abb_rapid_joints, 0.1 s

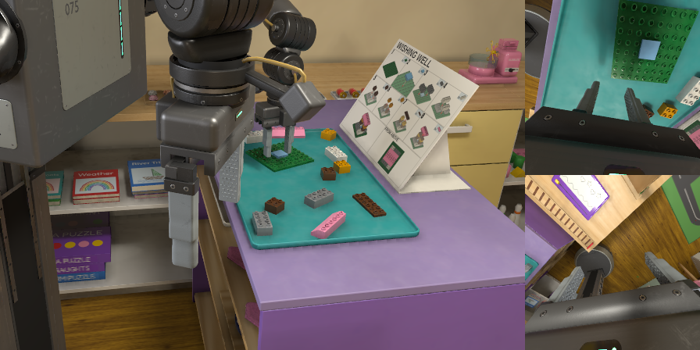R joints 145 45 -133 115 -75 33 150, 451 -367 1151, 0 0 -100, 0 -100 0, 110. L joints 91 78 -117 124 -68 -15 87, 327 471 847, 1 1 -100, 73 69 1, 46. Torso joints 752. Base. Camera 610 -820 1437, -21 87 -45, 96 26 5
T_ROB_R: MoveAbsJ [145.0,44.7,-133.3,114.5,-75.0,32.7,149.6], vmax, fine, tool0;
T_ROB_R: g_MoveTo 110.0;
T_ROB_L: MoveAbsJ [91.0,77.9,-117.3,123.9,-67.5,-14.6,86.6], vmax, fine, tool0;
T_ROB_L: g_MoveTo 45.8;
Set_torso [751.6];
Set_base [0.0,0.0,0.0];

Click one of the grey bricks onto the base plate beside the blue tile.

T_ROB_R: MoveAbsJ [145.0,44.8,-133.4,114.5,-75.0,32.7,149.6], vmax, fine, tool0;
T_ROB_L: MoveAbsJ [89.8,69.7,-116.2,129.0,-69.0,-16.4,96.3], vmax, fine, tool0;
